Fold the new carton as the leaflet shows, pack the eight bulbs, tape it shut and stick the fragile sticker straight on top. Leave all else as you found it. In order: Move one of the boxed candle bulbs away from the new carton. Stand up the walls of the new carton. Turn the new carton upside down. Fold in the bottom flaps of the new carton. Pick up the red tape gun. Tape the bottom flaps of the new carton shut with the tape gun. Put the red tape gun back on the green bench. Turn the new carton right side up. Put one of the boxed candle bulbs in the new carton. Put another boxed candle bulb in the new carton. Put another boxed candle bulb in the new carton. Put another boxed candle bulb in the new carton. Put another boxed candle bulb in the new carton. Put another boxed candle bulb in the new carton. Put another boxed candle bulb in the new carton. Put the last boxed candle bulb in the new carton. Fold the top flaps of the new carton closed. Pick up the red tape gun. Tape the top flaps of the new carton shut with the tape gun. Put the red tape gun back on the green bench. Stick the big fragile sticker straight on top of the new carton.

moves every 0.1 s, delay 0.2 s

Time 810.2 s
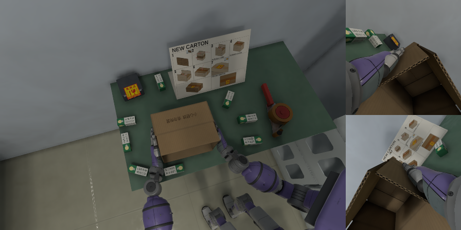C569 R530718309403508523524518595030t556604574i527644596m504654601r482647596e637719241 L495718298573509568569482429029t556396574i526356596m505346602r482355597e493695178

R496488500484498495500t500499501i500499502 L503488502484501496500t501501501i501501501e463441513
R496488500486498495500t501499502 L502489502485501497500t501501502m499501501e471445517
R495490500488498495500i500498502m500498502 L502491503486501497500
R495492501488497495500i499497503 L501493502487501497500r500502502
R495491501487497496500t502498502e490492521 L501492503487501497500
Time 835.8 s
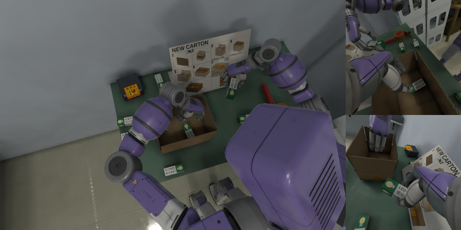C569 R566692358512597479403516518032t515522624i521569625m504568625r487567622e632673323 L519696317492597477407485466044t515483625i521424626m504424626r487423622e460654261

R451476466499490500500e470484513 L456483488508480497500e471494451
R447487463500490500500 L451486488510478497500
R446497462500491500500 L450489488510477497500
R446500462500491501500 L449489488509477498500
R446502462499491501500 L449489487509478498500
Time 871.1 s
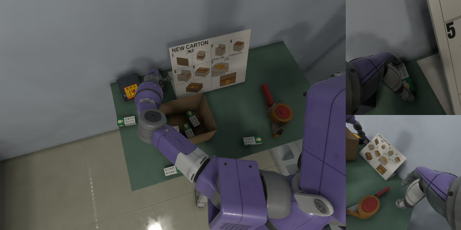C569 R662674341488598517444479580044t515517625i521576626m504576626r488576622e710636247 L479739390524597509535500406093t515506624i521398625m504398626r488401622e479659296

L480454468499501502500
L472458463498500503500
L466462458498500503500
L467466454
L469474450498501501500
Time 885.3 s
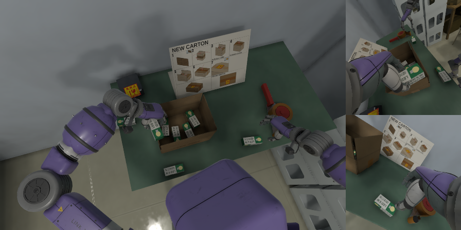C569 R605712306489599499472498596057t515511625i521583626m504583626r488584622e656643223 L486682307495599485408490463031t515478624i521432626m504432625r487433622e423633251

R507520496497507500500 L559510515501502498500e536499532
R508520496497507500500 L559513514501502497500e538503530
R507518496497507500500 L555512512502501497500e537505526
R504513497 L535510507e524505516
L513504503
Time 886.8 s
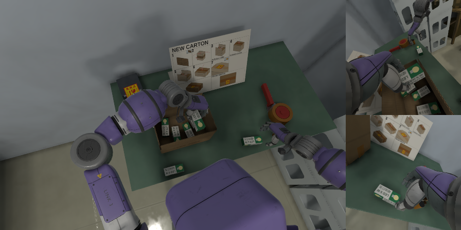C569 R610724304489599494487505599057t515511625i521583626m504583626r488584622e655644225 L523689316499599487406495466031t515478624i521432626m504432625r487433622e444634269

R483537498t500505500m500498500 L491548499e496522499
R488535499t500509499i500496499m501497499 L496548500e501521501
R495527499t500501500i500499500 L500548500e505523502
R499519500t500501500i500498500m500497500r500497500 L500549500e506525502
R500509500t500503500i500495500m500495500r500495500 L500548500e507525501
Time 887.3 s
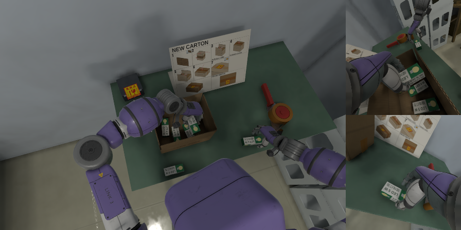C569 R603739303489599493487505599048t515517624i521580625m504580625r488581622e652648235 L520708316499599487406495466031t515478624i521432626m504432625r487433622e443645269

Rr500495500 L500547499e508526501
Rt500504500i500495500m500495500r500495500 L500534500e506519500
Rt500504500i500495500m500495500r500495500 L500521500t500491498i499506498m500501500
Ri500495500r500495500 L500508500t500497500i500502500r500501500
Rt499504500i500495500m500495500r500495500 Lt500501500i500499500m500499500r500499500
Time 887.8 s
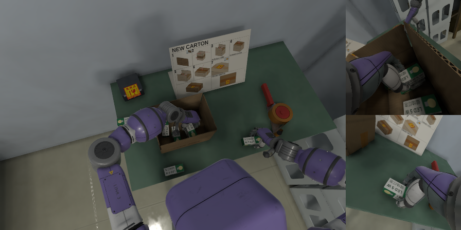C569 R603742303489599493487505599039t516520624i521574625m504574625r488575622e651649236 L520730316499599487406495466031t515478624i521432626m504432625r487433621e446656269

Rt499504500i500495500m500495500r500495500 Lt500501500i500499500m500499500r500498500
Rt500499500i500501500m500495500r500494500 Lt500501500i500498500m500498500r500498500
Rt500505499i500499500m500500499r500496500 Lt500502500i500497500m500497500r500497500
Rt501510498i500497499r500499499 Lt500505500i500494500m500494500r500493500
Rt500515497i499494499m500500499r500498499 Lt500503500r500493500
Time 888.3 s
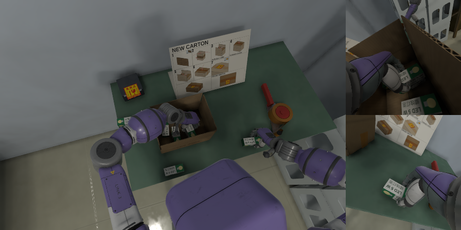C569 R603742303489599494487505599034t515520625i521570625m504569626r487568622e651649236 L520731316499599487406495466036t515480625i521429626m504430626r487431622e446656269

Rt500513497m500498499r500498499 Lt500501500
Ri500493499m500496500r500498500 Lt500499500
hold
Ri500492498 Lt500499500
R500498500m500497499r501497499 L500498500
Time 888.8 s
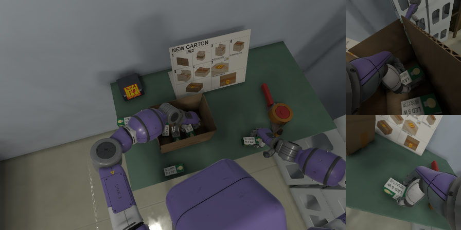C569 R603742303489599494487505599031t516524624i521570626m504570625r487568622e651649236 L520731316499599487406495466044t515483625i521424626m504424626r487424622e446656269

R500489500 L500484500
R500476500 L500469500
R498462500500499500500 L501461500
R495452500500496500500 L500461500e495477500
R487444502500489500500 L500460500e495476500
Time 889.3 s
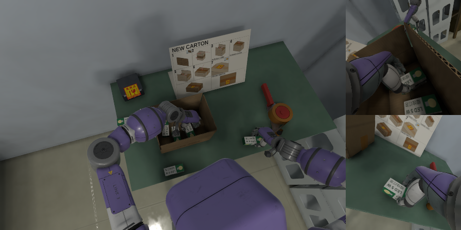C569 R603736303489599494487505599031t516523624i521569625m504569625r488568622e653646232 L520723316499599487406495466043t515482625i521424626m504424626r487424622e444651269

R480441503500482500500 L500460500e496478499
R476442502499478500500 L500462500e496481498
R475440503499477500500 L500460501e497480498
R474443502499477500500 L498463499e496482497
R471441503500477500500 L494462499500499500500e494481495
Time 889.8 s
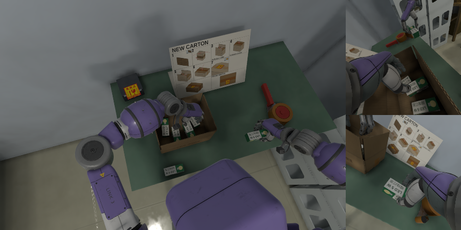C569 R595707304491599491462505592031t516523624i521569625m504569625r488568622e654640230 L520702316499599487406495465043t515482625i521424626m504424626r487424622e442640268

R465449503500476500500t499512498r500499500 L482470497501495499500
R456454504500474501500 L469476495504491498500
R446469505499475501500 L459485493505489497500
R439481505500476500500 L456488492505489497500
R438493505500477500500e466485548 L457491493504489497500e466497464
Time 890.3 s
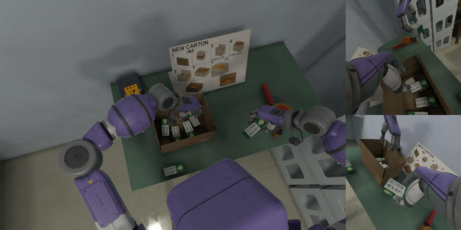C569 R577680305495599488427505568031t515523624i521569625m504569625r488568622e647630244 L511686315502600491410498457043t515482625i521424626m504424626r487424622e431633259

R437498505500478500500e460487546 L458490493504489497500
R435500505500478500500e454491546 L457490492505488497500
R435501505500478501500e451499543 L456490492505488497500
R436503505500478501500e447505540 L457491492505489497500
R436505505500477501500e441506537 L457490493505489498500
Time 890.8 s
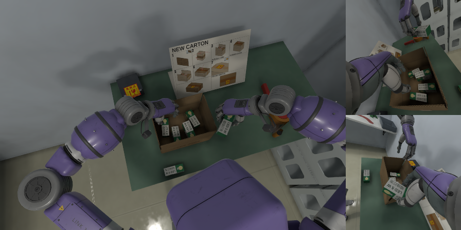C569 R544677307502599487406506533031t515523624i521569625m504569625r488568622e625625268 L489681311508600501420507440043t515482625i521424626m504424626r487424622e415633239

R437511505500477500500 L457491492504489498500
R438515505501478500500 L457489493505488497500
R441523504501479500500 L458491492505489497500
R447526503500480501500e436522513 L461491493504490498500
R467518502500487501500e458514506 L475495495502493499500
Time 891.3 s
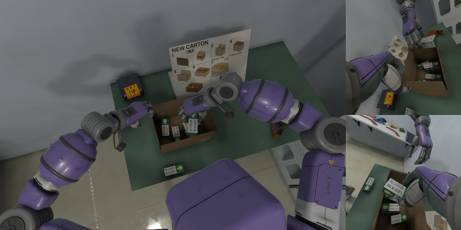C569 R512682310507599488400506492031t515523624i521569625m504569625r488568622e592632283 L466676307512598513435517426043t515482625i521424626m504424626r487424622e407637218

R487507501
L501500500
hold
hold
hold
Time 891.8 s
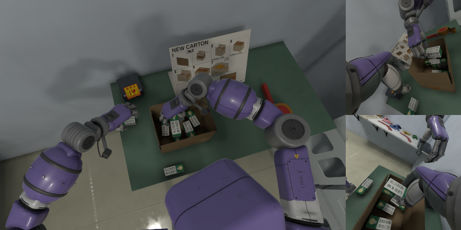C569 R500688310508599489403505477031t515523624i521569625m504569625r488568622e581636285 L458674305512598516442520421043t515482625i521424626m504424626r487424622e406639213

hold
R500500501
hold
hold
hold
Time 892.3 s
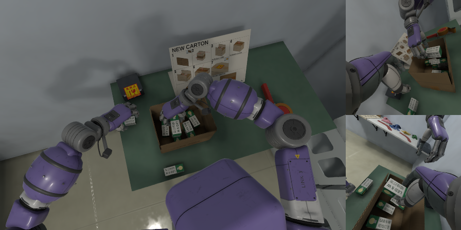C569 R500688311507599489403505477031t515523624i521569625m504569625r488568622e581636285 L458674305512598516441520421043t515482625i521424626m504424626r487424622e406639213

R502519501
R505538502
R505550502
R502548502i500494499r500497499e497524499
R500548500e494523499
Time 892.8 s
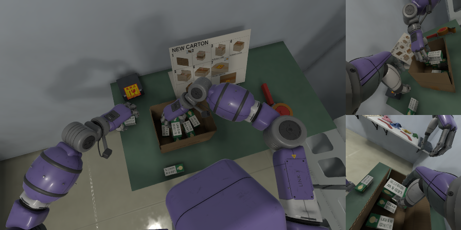C569 R502701311508599489403505477031t515523624i521569625m504569625r488568622e581643285 L458674306512598516441520421043t515482625i521424626m504424626r487424622e406639213

R500548500e492525498
R500550499e491529497
R499544500e491526496
R500535499
R500519500t500509498i500495499m500498499r500499500
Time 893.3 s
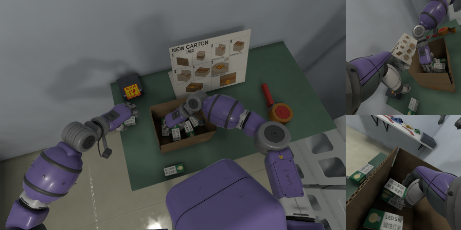C569 R502726311508599489403505477031t515523624i521570625m504569625r487568622e577657283 L458674306512598516441520421043t515482625i521424626m504424626r487424622e406639213

R500507501t500503500i500498500m500499500
Rt500499500i500501500m500501500r500501500
Rt500499500i500501500r500501500
Rt500499500i500502500m500502500r500502500
Rt500498500i500503500m500503500r500503500
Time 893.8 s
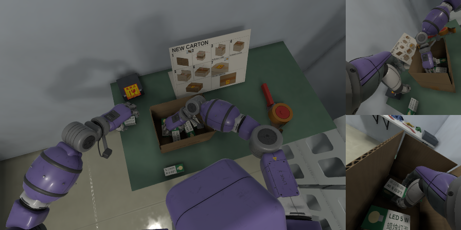C569 R501731311507599489403505477034t515521625i521571626m504570625r487569622e576660283 L458674305512598516441520422043t515482625i521424626m504424626r487424622e406639213

Rt500496500i500505500m500505500r500506500
Rr500506500
Rt500498500i500502500
hold
hold
